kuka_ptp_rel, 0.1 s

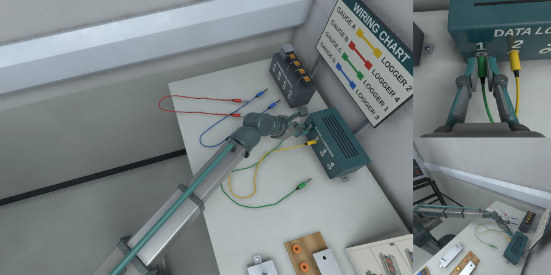R joints 58 90 165 170 141 47 50, 468 -858 54, -2 -82 -57, -100 3 0, 13. Torso joints 600. Base. Camera 158 -438 804, 45 -10 -89, -29 -96 -4

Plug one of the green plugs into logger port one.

PTP_REL {A1 0.05, A2 0.00, A3 0.5, A4 0.5, A5 0.04, A6 -0.03, A7 -0.06}
GRIP(0.0)
